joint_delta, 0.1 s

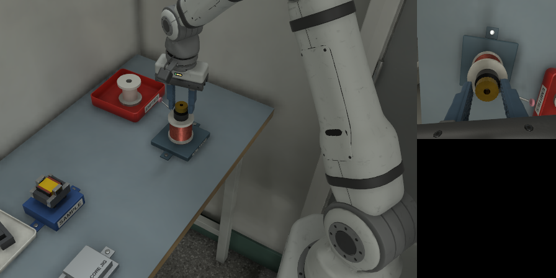R joints 35 31 105 0 45 -127, 488 -297 117, -1 0 -100, 100 5 -1, 37. Torso joints 484. Base. Camera 188 480 821, 20 -69 -70, -94 -33 5

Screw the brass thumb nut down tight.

R501500500503501212500 B500500500
